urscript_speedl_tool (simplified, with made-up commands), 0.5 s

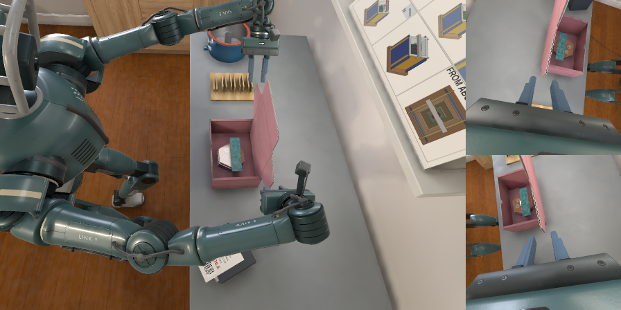R 167 602 217, -5 82 56, 100 1 7, 31. L 139 599 603, 3 82 -57, -100 -1 -7, 30. Base. Camera 795, 9 88 46, 100 -10 0

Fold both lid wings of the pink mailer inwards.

right: speedl(in_tool([0.076, 0.003, 0.051, 0.00, 0.00, -0.01]), a=5)
right: rq_move(184)
left: speedl(in_tool([0.071, -0.005, 0.050, 0.00, 0.00, 0.00]), a=5)
left: rq_move(185)
set_base([0.000, 0.000, 0.000])
